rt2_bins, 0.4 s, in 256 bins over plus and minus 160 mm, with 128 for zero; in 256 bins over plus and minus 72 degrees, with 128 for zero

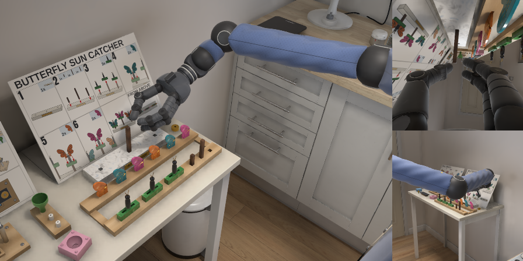R 856 113 134, -20 89 -41, -97 -23 -3, 20, tips 0 -22 176, 15 21 178, -15 21 178. Base. Camera 10 489 844, 65 -43 -63, -52 -85 6

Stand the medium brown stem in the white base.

0 98 97 133 116 65 139 221 128 128 128 128 128 128 128 128 128 128 128 128
